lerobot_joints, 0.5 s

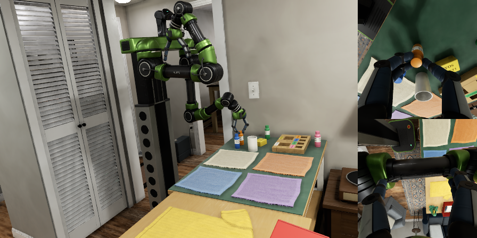R joints 2 76 131 1 113 -2, 264 -208 1441, 0 0 -100, 100 0 0, 126, tips 0 -75 146, 12 74 147, -12 74 147. L joints -14 -10 128 -31 -89 -137, 422 211 914, 0 0 -100, 79 61 0, 15, tips 0 16 144, 12 -16 146, -12 -15 146. Torso joints 648. Base. Camera 1072 -1461 1437, -54 81 -22, 84 53 -12
{"right_j1.pos": 2.1, "right_j2.pos": 76.2, "right_j3.pos": 130.7, "right_j4.pos": 0.9, "right_j5.pos": 113.1, "right_j6.pos": -1.6, "right_grip.pos": 100, "right_thumb_x.pos": 0.0, "right_thumb_y.pos": -74.9, "right_thumb_z.pos": 145.6, "right_index_x.pos": 11.5, "right_index_y.pos": 73.6, "right_index_z.pos": 146.7, "right_middle_x.pos": -11.5, "right_middle_y.pos": 73.6, "right_middle_z.pos": 146.7, "left_j1.pos": -13.7, "left_j2.pos": -10.3, "left_j3.pos": 127.7, "left_j4.pos": -30.9, "left_j5.pos": -89.5, "left_j6.pos": -136.7, "left_grip.pos": 12, "left_thumb_x.pos": 0.0, "left_thumb_y.pos": 16.4, "left_thumb_z.pos": 144.4, "left_index_x.pos": 11.5, "left_index_y.pos": -15.9, "left_index_z.pos": 146.2, "left_middle_x.pos": -11.5, "left_middle_y.pos": -14.5, "left_middle_z.pos": 145.6, "t1.pos": 647.7, "forward.pos": 0.0, "left.pos": 0.0, "turn_left.pos": 0.0}

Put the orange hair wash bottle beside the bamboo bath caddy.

{"right_j1.pos": 2.1, "right_j2.pos": 76.2, "right_j3.pos": 130.7, "right_j4.pos": 1.0, "right_j5.pos": 113.1, "right_j6.pos": -1.7, "right_grip.pos": 100, "right_thumb_x.pos": 0.0, "right_thumb_y.pos": -74.8, "right_thumb_z.pos": 145.6, "right_index_x.pos": 11.5, "right_index_y.pos": 73.6, "right_index_z.pos": 146.8, "right_middle_x.pos": -11.5, "right_middle_y.pos": 73.6, "right_middle_z.pos": 146.8, "left_j1.pos": -13.6, "left_j2.pos": -8.7, "left_j3.pos": 130.0, "left_j4.pos": -30.8, "left_j5.pos": -93.0, "left_j6.pos": -138.5, "left_grip.pos": 0, "left_thumb_x.pos": 0.0, "left_thumb_y.pos": 11.1, "left_thumb_z.pos": 143.1, "left_index_x.pos": 11.5, "left_index_y.pos": -9.4, "left_index_z.pos": 143.8, "left_middle_x.pos": -11.5, "left_middle_y.pos": -10.7, "left_middle_z.pos": 144.0, "t1.pos": 647.8, "forward.pos": -0.1, "left.pos": 0.0, "turn_left.pos": 0.0}
